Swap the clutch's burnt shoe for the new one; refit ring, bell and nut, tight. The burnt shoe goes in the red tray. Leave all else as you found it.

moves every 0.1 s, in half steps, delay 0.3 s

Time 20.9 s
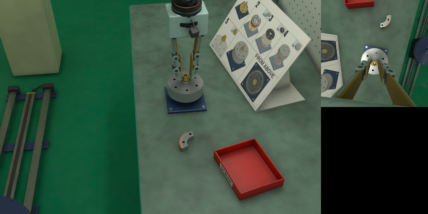C543 R514720524500600500400500503031e432553502

R500500500500584500500
R500500500500584500500
R500500500500582500500
R500500500502582501500
R500500500502582501500
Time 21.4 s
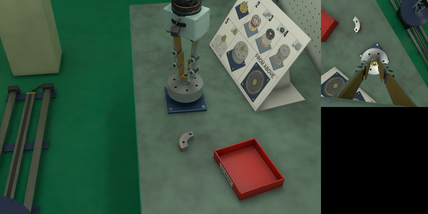C543 R514720524500600500431500572031e432553502

R500500500500582500500
R499500502500582500500
R500500500500584500500
R500500500500584500500
R500500500500582500500
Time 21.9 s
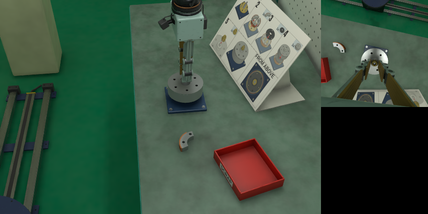C543 R514720525500600500501500600031e432553502

R500500500500582500500
R500500500500582500500
R500500500500582500500
R500500500500584500500
R500500500500582500500
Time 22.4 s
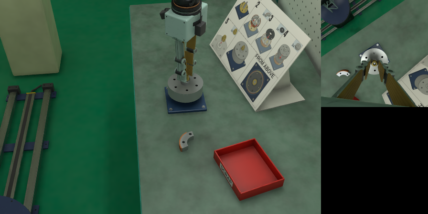C543 R514720524500600500570500571031e432553502

R500500500500582500500
R500500500500584500500
R500500500500584500500
R500500500500574500500
R500500500500560500500
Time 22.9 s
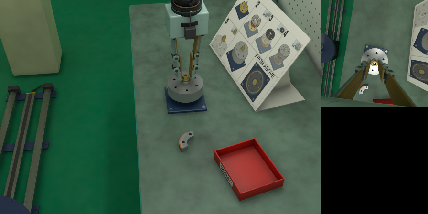C543 R514720524500600500600500501031e432553502

R500500500500538500500
R500500500500516500500
hold
R500500500500500500469
hold
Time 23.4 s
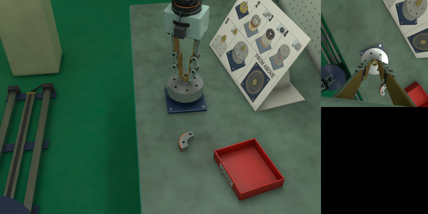C543 R514721524500600500590500456031e432554502

hold
hold
hold
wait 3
R500500500500498500500
R500500500500484500500
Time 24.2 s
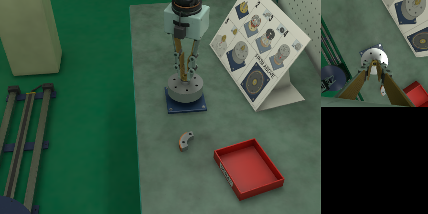C543 R514721524500600500590500456018e432554502

R500500500500462500500
R500498500500440500500
R500498500500426500500
R499498502500420500500
R499498502500418500500
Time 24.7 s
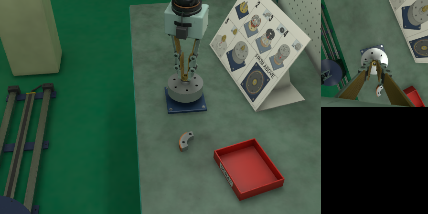C543 R514721524500600500598500481018e432553502

R500498500500418500500
R500498500500416500500
R500498500500418500500
R499498502500418500500
R499498502500418500500
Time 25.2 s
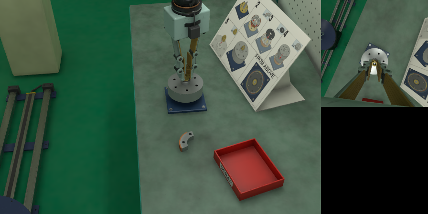C543 R514720524500600500584500554018e432553502

R499498502500416500500
R500498500500416500500
R500498500500416500500
R500498500500418500500
R499498502500418500500
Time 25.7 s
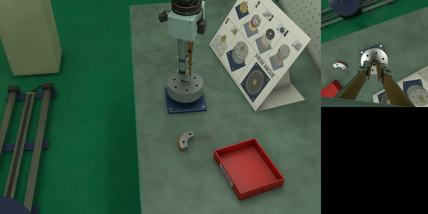C543 R514720524500600500522500597018e432553502

R499498502500418500500
R499498502500416500500
R500498500500416500500
R500498500500418500500
R500498500500418500500
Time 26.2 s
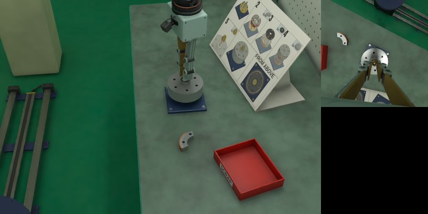C543 R514720524500600500455500589018e432553502

R499498502500418500500
R499498502500416500500
R500498500500416500500
R500498500500418500500
R500498500500418500500
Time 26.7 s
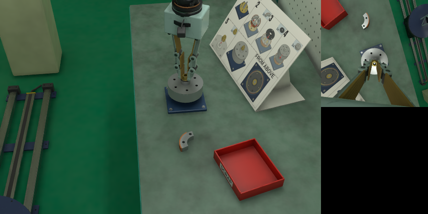C543 R514720524500600500403500524018e432554502

R500498500501418498500
R500498500501418498500
R500500500500418500500
R500500500500416500500
R500500500500418500500
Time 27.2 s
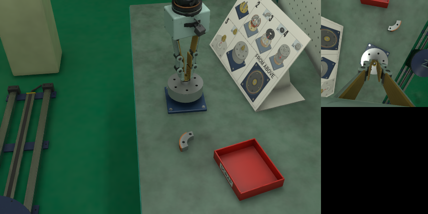C543 R514720524500600500413500450018e432553502

R500498500500418500500
R500498500500416500500
R500500500501424498500
R500500500500436500500
R500500500500456500500
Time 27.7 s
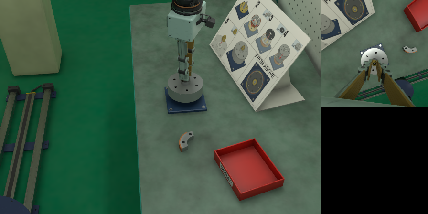C543 R514720524500600500473500404018e432554502

R500500500500478500500
hold
hold
hold
hold
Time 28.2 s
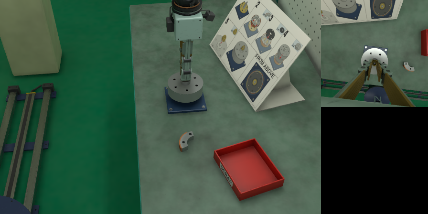C543 R514720524500600500507500400018e432553502

hold
hold
hold
R500502500500500500513
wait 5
R500498500500512500500
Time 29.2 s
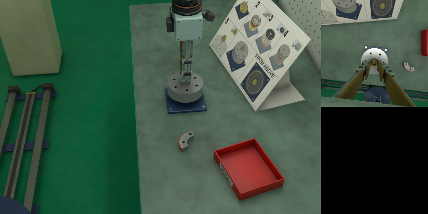C543 R514721524500600500507500400031e432554502

R500498500500534500500
R500500500500556500500
R500502500500572500500
R500500500500580500500
R500500500500584500500
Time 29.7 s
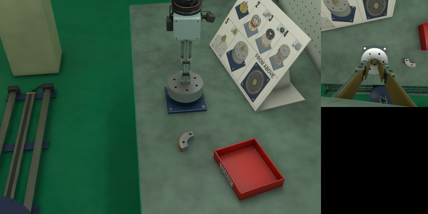C543 R514720524500600500484500401031e432553502

R500500500500584500500
R500500500500582500500
R500500500500582500500
R500500500500582500500
R500500500500582500500
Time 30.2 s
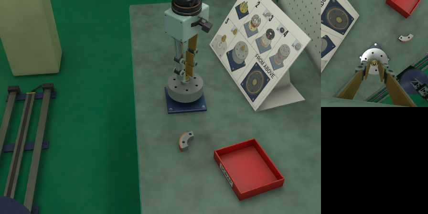C543 R514720524500600500420500440031e432553501

R499500502500582500500
R499500502500584500500
R500500500500584500500
R500500500500582500500
R500500500500582500500
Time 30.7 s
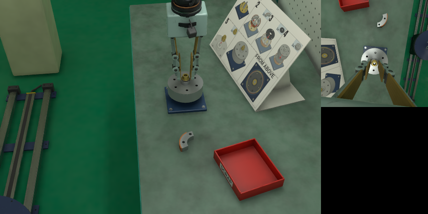C543 R514720525500600500401500513031e432553502

R500500500500582500500
R500500500502582501500
R500500500502584501500
R501500498500582500500
R500500500500582500500
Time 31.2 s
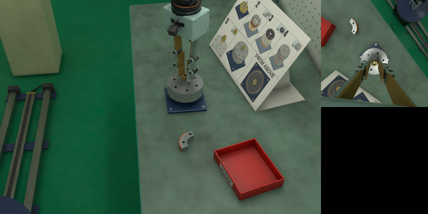C543 R514720525501600500432500573031e432553502

R500500500500584500500
R500500500500584500500
R500500500500582500500
R500500500500582500500
R500502500502582501500
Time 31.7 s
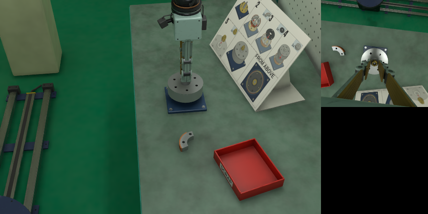C543 R514721524500600500511500599031e432553502

R500500500502582501500
R500498500500582500500
R500500500500584500500
R500500500500582500500
R500500500500582500500
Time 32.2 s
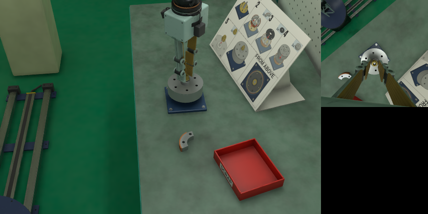C543 R514720524500600500577500564031e432553502

R499500502500582500500
R500500500500584500500
R500500500500578500500
R500500500500568500500
R500500500500550500500
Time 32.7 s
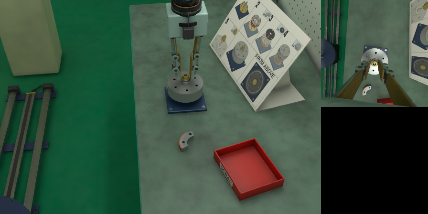C543 R514720524500600500600500492031e432553502

R500500500500524500500
hold
hold
R502500501500500500469
hold
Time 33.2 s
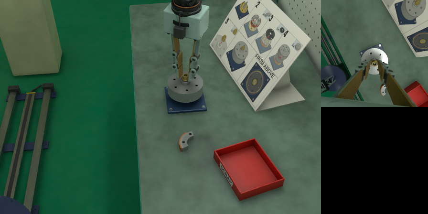C543 R514720524500600500590500456031e432553502

R500500500
hold
hold
hold
R500500500500490500500
R500500500500470500500
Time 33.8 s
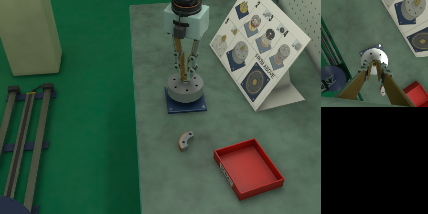C543 R514721525500600500590500456018e432553502

R500500500500450500500
R500500500500432500500
R500500500500420500500
R500500500500418500500
R500500500500418500500
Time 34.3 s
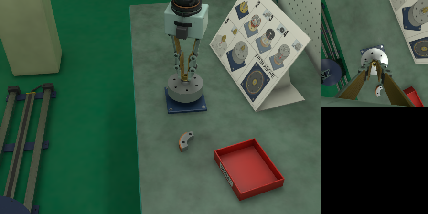C543 R514721525500600500598500482018e432553502

R500500500500418500500
R500500500500416500500
R500500500500416500500
R500500500500418500500
R500500500500418500500
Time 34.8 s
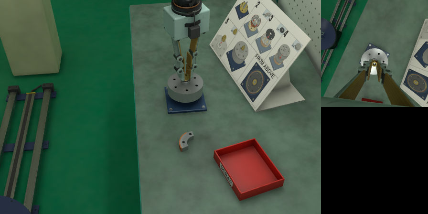C543 R514720524500600500583500555018e432553502

R500500500498418499500
R500500500498418499500
R502500501500416500500
R502500501500416500500
R502500501500416500500
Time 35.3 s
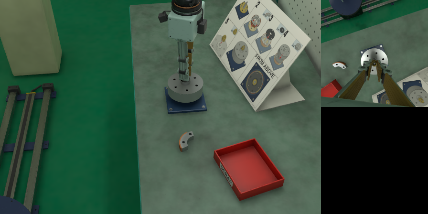C543 R514720524500600500521500598018e432553502

R502500501501418498500
R502500501500418500500
R502500501498418499500
R502500501500416500500
R500500500501418498500
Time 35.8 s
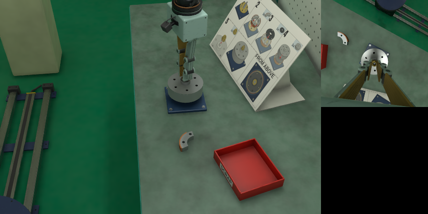C543 R514720524500600501447499585018e432554501

R499500502501418498500
R499500502501416498500
R501500503500416500500
R499498502500418500500
R499500502500418500500
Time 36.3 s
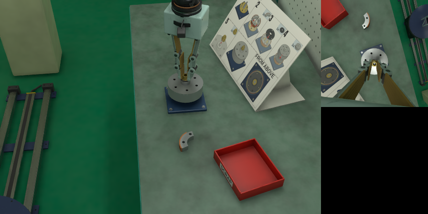C543 R514720524500600500405500531018e432553502

R499500502500418500500
R499500502500416500500
R499500502500418500500
R499500502500418500500
R499500502500418500500
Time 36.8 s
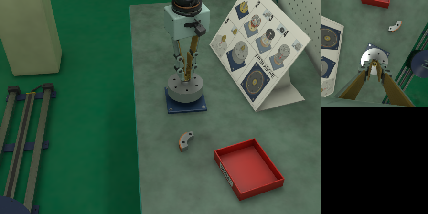C543 R514720524500600500414500448018e432553502

R499500502500416500500
R499500502500420500500
R499500502500430500500
R499500502500446500500
R499500502500472500500
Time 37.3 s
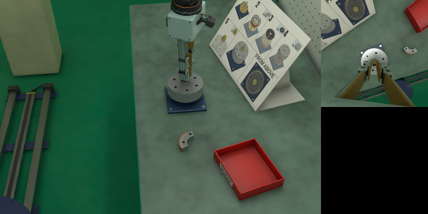C543 R514720524500600500475500403018e432553502

R499500502500492500500
hold
hold
R500500500500500500513
hold
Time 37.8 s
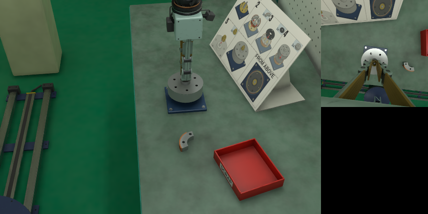C543 R514720524500600500507500400018e432553502

hold
hold
R500500500500506500500
R498500499500526500500
R498500499500548500500
R500498500500566500500
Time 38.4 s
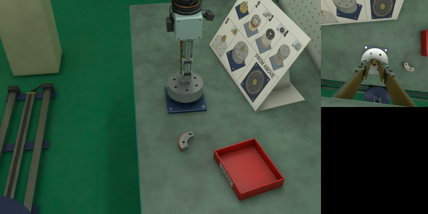C543 R514720525500600500508500400031e432553502

R500500500500578500500
R500500500500582500500
R500500500500582500500
R500500500500582500500
R500500500500584500500
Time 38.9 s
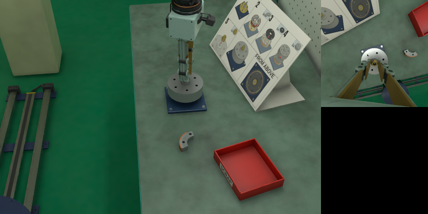C543 R514720524500600500461500408031e432553502

R500500500500584500500
R500500500500582500500
R500500500500582500500
R500500500500582500500
R500500500500582500500
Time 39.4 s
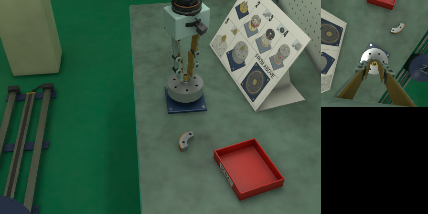C543 R514720524500600500405500469031e432553502

R500500500500582500500
R500500500500582500500
R500500500500584500500
R500500500500584500500
R500500500500582500500
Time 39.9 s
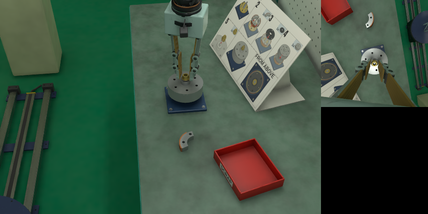C543 R514720524500600500407500536031e432553502

R500500500500582500500
R500500500500582500500
R502500501500582500500
R500500500500582500500
R500500500500582500500
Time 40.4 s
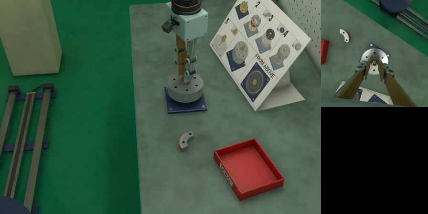C543 R514720524500600500466500594031e432553502

R500500500500582500500
R500500500500582500500
R500500500500584500500
R500500500501582498500
R500500500501582498500
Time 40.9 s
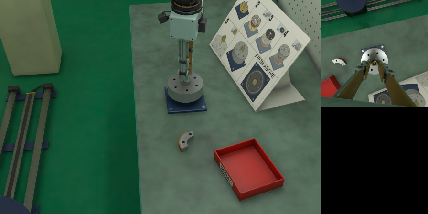C543 R514720524500600500542500591031e432553502

R500500500500582500500
R500500500502584501500
R500500500502582501500
R500500500500582500500
R499500502500582500500
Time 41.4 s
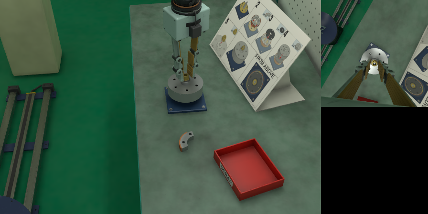C543 R514720524500600500593500536031e432553502

R499500502500572500500
R500498500500558500500
R500500500500534500500
hold
hold
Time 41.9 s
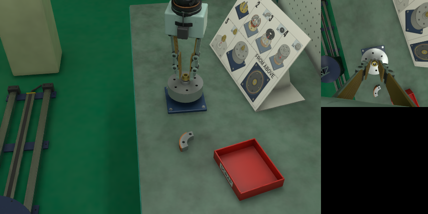C543 R514720524500600500594500465031e432553502

R500500500500500500469
R500500500500500500500
hold
hold
hold
